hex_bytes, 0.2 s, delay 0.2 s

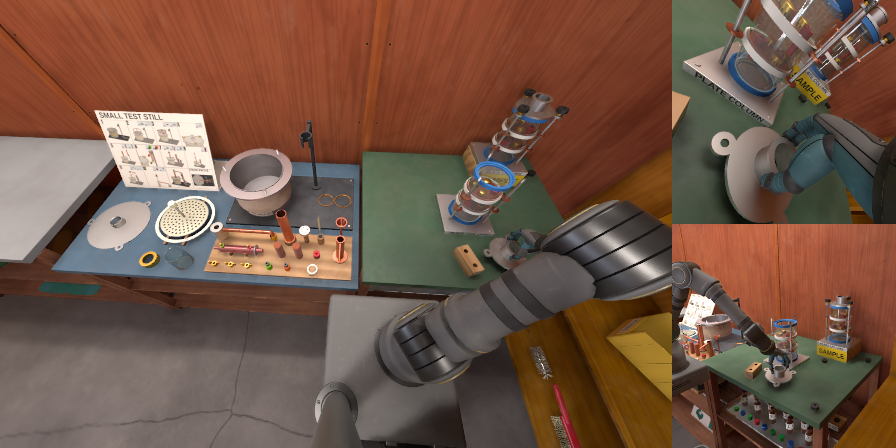R 535 614 306, 0 100 0, 31 0 95, 41, tips 12 10 104, 18 63 105, 3 65 105. Base. Camera 667, 0 84 54, 100 0 0

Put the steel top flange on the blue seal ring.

80581D5EC7F37E57C5ABA800800800800800800800800800800800800
